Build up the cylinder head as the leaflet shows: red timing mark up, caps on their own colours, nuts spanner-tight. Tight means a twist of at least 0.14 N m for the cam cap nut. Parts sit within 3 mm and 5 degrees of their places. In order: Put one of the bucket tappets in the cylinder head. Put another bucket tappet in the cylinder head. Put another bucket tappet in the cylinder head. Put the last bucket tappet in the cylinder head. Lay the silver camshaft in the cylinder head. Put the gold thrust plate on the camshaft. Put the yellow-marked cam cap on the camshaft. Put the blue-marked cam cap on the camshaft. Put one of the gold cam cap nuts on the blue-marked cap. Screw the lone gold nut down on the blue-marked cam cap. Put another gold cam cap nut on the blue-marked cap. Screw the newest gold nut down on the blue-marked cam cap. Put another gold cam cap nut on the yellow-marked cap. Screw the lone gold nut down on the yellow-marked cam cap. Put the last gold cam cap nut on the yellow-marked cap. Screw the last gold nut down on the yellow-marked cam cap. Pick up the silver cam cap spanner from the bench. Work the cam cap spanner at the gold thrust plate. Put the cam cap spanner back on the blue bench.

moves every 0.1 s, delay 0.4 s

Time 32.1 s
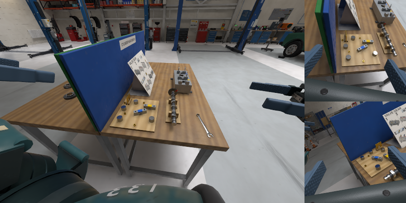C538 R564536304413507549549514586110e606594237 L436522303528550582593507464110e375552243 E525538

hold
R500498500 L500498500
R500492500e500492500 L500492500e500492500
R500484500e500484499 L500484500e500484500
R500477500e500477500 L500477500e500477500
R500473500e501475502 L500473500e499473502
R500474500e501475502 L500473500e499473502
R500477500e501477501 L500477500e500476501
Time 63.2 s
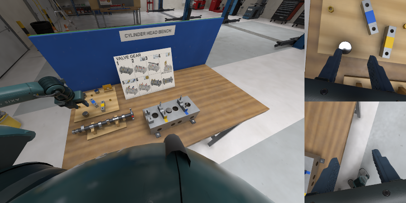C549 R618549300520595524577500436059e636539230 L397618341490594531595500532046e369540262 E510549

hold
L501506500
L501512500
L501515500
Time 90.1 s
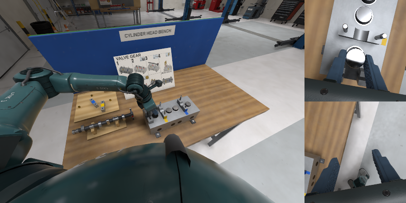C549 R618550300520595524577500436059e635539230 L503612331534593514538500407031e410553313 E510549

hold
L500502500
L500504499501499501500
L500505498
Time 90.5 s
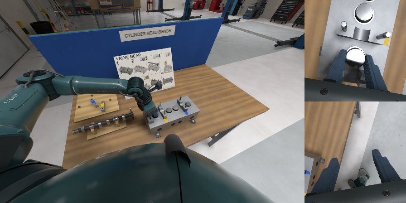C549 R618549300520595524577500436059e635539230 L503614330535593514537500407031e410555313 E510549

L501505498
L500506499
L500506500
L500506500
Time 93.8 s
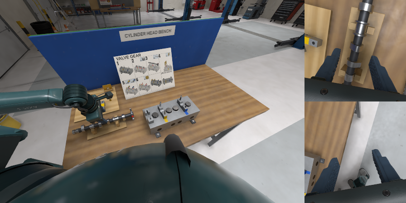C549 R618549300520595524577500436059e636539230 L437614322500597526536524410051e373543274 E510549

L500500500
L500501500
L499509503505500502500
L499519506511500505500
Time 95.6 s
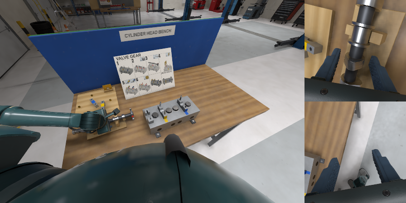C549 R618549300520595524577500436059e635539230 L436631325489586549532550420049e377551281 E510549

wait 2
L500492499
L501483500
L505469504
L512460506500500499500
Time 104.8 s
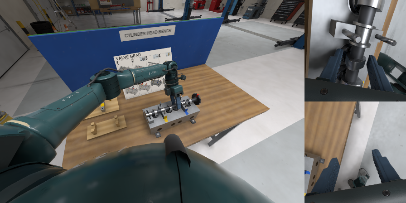C549 R618549300520595524577500436059e635539230 L533615342525589461533455417043e460558319 E510549

L477463518502494500500
L465471524504490500500
L456484525505487500500
L450494526505484500500
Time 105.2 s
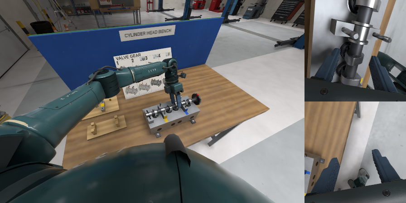C549 R618549300520595524577500436059e635539230 L532610343525589462533455417057e459556320 E510549

L449498526506482500500
L449500526506481501500
L448500526506480501500
L448501527506479502500
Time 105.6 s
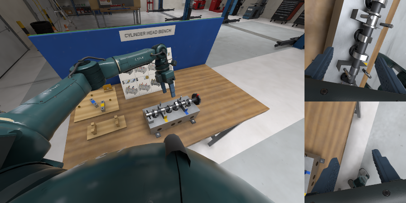C549 R618549300520595524577500437059e635539230 L519599352530591470544459420074e444550322 E510549

L447501527507478503500
L447501526507478503500
L447500526507477503500
L446501526507477504500
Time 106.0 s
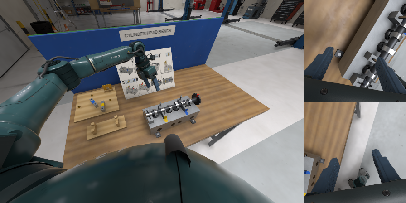C549 R618549300520595524577500436059e635539230 L497598362535593487565466432074e423550319 E510549

L446500526506477505500
L445500526506477506500
L445500526506477506500
L445500525505478506500
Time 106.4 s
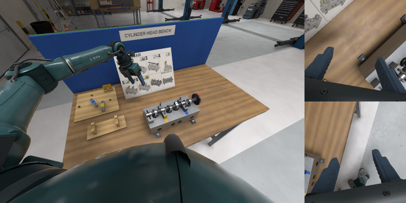C549 R618549300520595524577500436059e635539230 L475598373532594508585475454074e408548313 E510549

L445501524504479506500
L445505524504480506500
L447510523503480506500
L451520521503481506500
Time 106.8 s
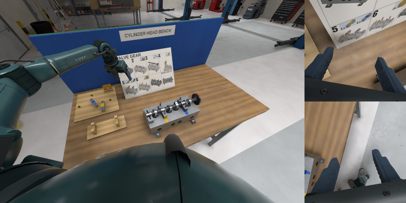C549 R618549300520595524577500436059e635539230 L452598384520595525597484483074e400546308 E510549

L455529518502483506500
L464535514502486505500
L473536510501489504500
L485532506501493503500
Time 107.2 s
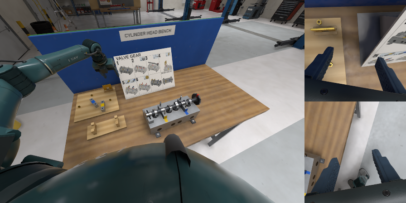C549 R618549300520595524577500436059e635539231 L429600393503594533599493512074e398546307 E510549

L492526503501496502500
L497515501
hold
hold
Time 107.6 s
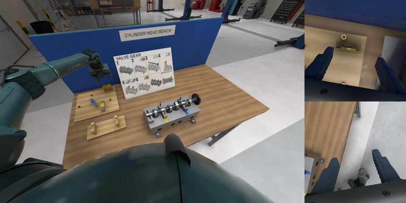C549 R618549300520595524577500436059e636539230 L413613399489593535594499533074e402551308 E510549

L501500500
L500501500
L500507500
L500512500
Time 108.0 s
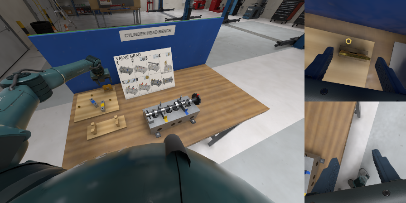C549 R618549300520595524577500436059e635539230 L411620400486593535593500536074e404554309 E510549

L501514501
L500513501500499500500
L500511500
L500509500
hold
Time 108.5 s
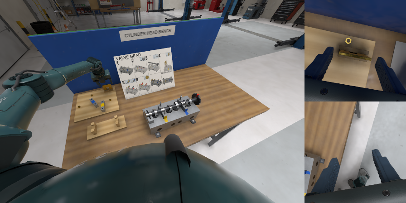C549 R618549300520595524577500436059e635539230 L411623400486593535593500536074e405555310 E510549

hold
hold
L500500500500500500460
L500500500500500500460
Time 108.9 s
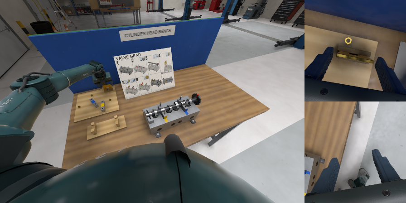C549 R618549300520595524577500436059e635539230 L411628401486593535593500537074e407557310 E510549

L500500500500500500460
L500500500500500500460
L500500500500500500490
L500500500500500500490
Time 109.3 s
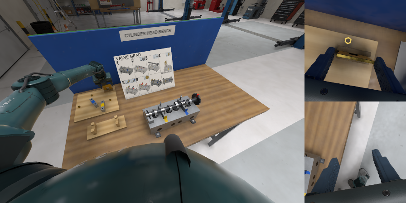C549 R618549300520595524577500436059e635539230 L411628401486593535593500537066e407558310 E510549

L500500500500500500490
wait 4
L500487500
L502474498e490485499
L513467489500504500500e481479494
L526470477500508500500e475484487
L535476469500513500500e475488485
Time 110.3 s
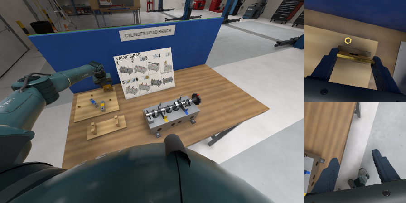C549 R618549300520595524577500436059e635539230 L411628401486593535593500537059e407558310 E510549

L539482466500517500500
L541486465499521500500
L541487464499523499500
L541487464499525499500
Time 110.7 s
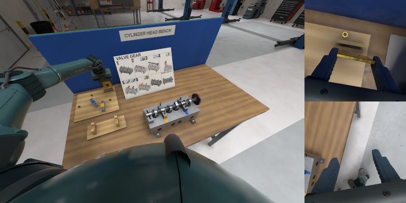C549 R618549300520595524577500436059e635539230 L416617396488593536595500532059e399551307 E510549

L542488463500526500500
L543488463500527500500
L542487464500527499500
L542486464500528499500
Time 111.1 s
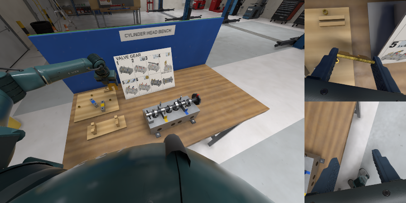C549 R618549300520595524577500436059e635539230 L433610382498593537600501504059e391548301 E510549

L542487463500528500500e501493502
L542487462500527500500
L542487462499526500500
L541487462499525499500
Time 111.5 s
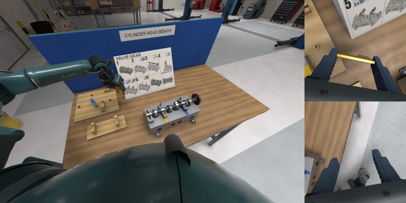C549 R618549300520595524577500436059e635539230 L450605366512593536594501467059e388546298 E510549

L540488463500524499500
L540488463500523499500
L540488463500521500500
L537491465500517500500
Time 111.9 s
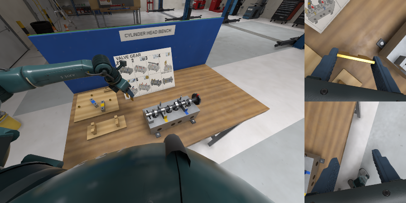C549 R618549300520595524577500436059e635539231 L468600351524593528575501434059e389544299 E510549

L531497470500513500500e520498515
L520506481499507500500
L509513491499503500500
L503511497
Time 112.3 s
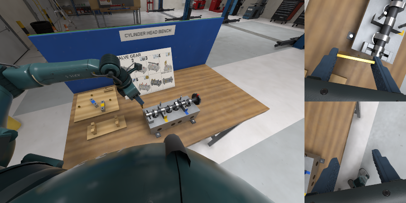C549 R618549300520595524577500436059e635539231 L485595336532593519549501413059e395544305 E510549

hold
hold
hold
L500501500
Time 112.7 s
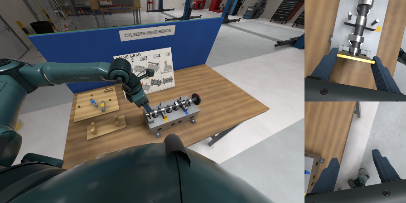C549 R618549300520595524577500436059e635539231 L494596327534593514538500407059e401545309 E510549

L500503500
L500505499501500500500
L500506499
L500506499
L500506500
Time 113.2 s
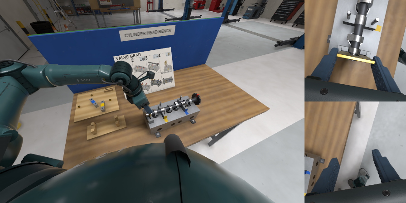C549 R618549300520595524577500436059e635539231 L494598327534593514537500407059e401545309 E510549

L500505500
L500505500
L500506500
L500506500
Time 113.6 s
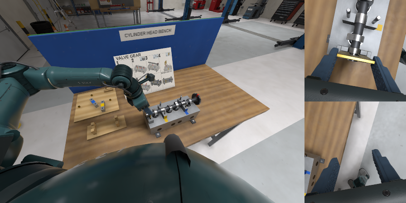C549 R618549300520595524577500436059e635539231 L494600326534593515537501407059e401547309 E510549

L500500500
hold
hold
L500499500
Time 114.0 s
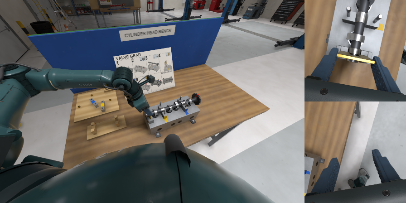C549 R618549300520595524577500436059e635539231 L494602326534593515537501407059e401548309 E510549

hold
hold
L500500500
L500502500500499500500
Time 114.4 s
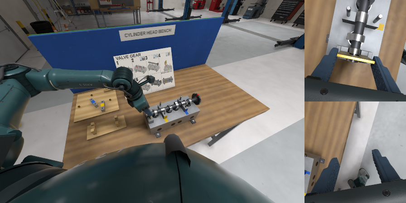C549 R618549300520595524577500436059e635539230 L494602326534593514537501407059e401548309 E510549

L500505500
L500506500
L500506500
L500506500
L500506500
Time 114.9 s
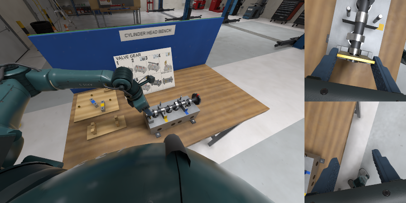C549 R618549300520595524577500436059e635539231 L494602326534593515538501407059e401548309 E510549

L500505500
L500505500
L500506500
L500506500
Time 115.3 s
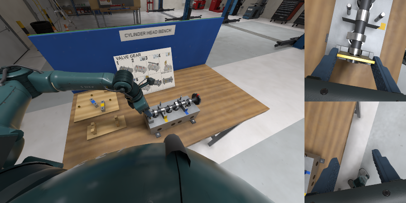C549 R618549300520595524577500436059e635539231 L494605326534593515538501408059e402549309 E510549

L500505500
L500504500
hold
L500500500
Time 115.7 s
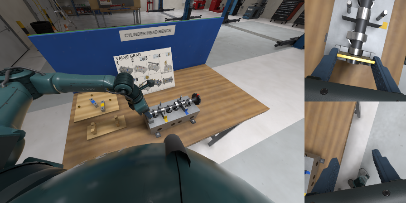C549 R618549300520595524577500436059e635539231 L494607326534593515538501408059e402550309 E510549

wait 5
L500500500500500500511
hold
hold
hold
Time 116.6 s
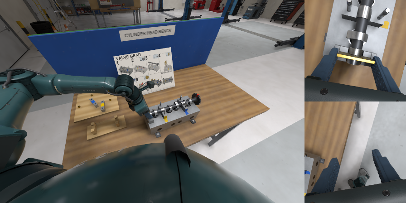C549 R618549300520595524577500436059e635539231 L494609326534593515538501408059e402551309 E510549

hold
L499490500
L498477501
L484477507500496500500
L464490515499490500500
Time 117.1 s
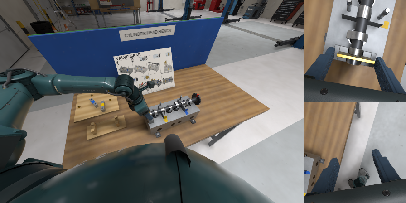C549 R618549300520595524577500436059e635539231 L494609326534593515538501408070e402551309 E510549

L450503520499482500500
L447512521499475501464
L447517522499470501500
L447518522499467501500
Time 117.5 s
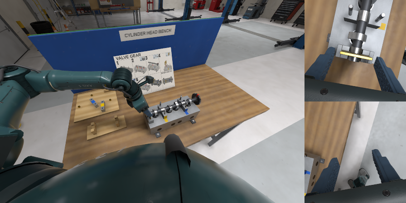C549 R618549300520595524577500436059e635539231 L492602327534593516540501408070e399548307 E510549

L446518522499465501500e482497478
L445518521499463501500
L446517521499463501500
L446517520499464501500
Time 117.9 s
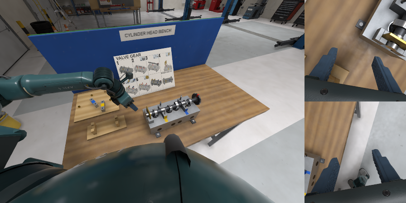C549 R618549300520595524577500436059e635539231 L470606336527593524568500426058e386548295 E510549

L446517520499466501500
L447518520499468501500
L450517518500472500500
L456517515500477500500
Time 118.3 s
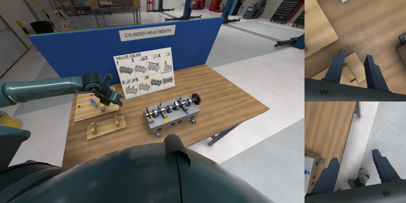C549 R618549300520595524577500436059e635539231 L448613344511594533596499470034e380547287 E510549

L467517511500484500500
L480518507500492500500
L491513504500497501500
L497506501
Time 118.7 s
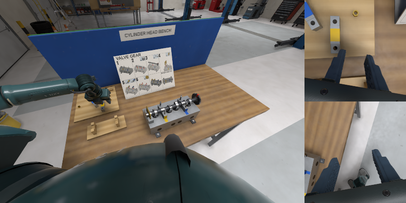C549 R618549300520595524577500436059e635539231 L426620352495594533599499516034e378548283 E510549

hold
hold
L501509500e502498504
L501517500e504502506
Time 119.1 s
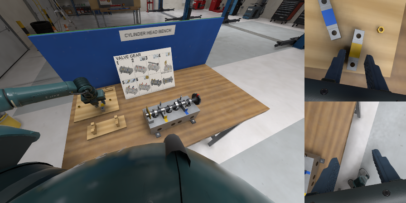C549 R618549300520595524577500436059e635539231 L415627356490594532595500532034e378550283 E510549

L501519500
L500515499
L500508499
hold
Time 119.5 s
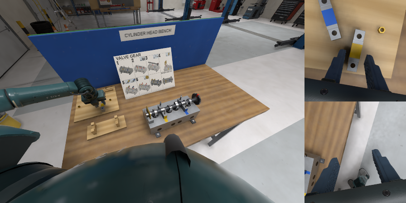C549 R618549300520595524577500436059e635539231 L416630356490594532595500532034e379550284 E510549

hold
L500500500500500500466
hold
hold
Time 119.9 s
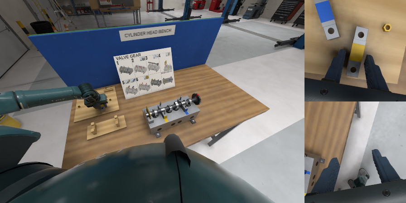C549 R618549300520595524577500436059e635539231 L416635355490594532595500532034e380552285 E510549

hold
hold
hold
hold
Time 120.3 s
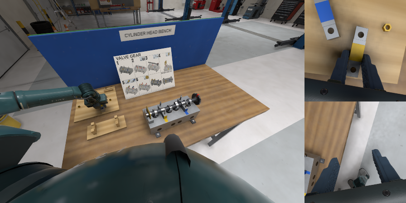C549 R618549300520595524577500436059e635539231 L416635356490594532595500532020e380552285 E510549

hold
L502487500
L505473499
L513461498
L521456495
L527454493500499500500
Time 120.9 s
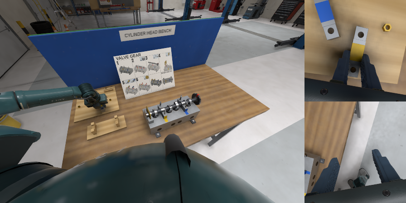C549 R618549300520595524577500436059e635539230 L416633355490594531595500532019e379551285 E510549

L532456492
L537461491
L542466490499499500500
L546474488e520496527
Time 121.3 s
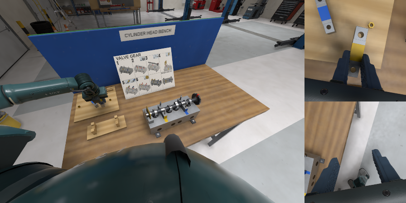C549 R618549300520595524577500436059e635539231 L422618354490594532595500532019e378548284 E510549

L549481487500499500500e523497529
L552488487e529499532
L553492487500499500500
L553494486
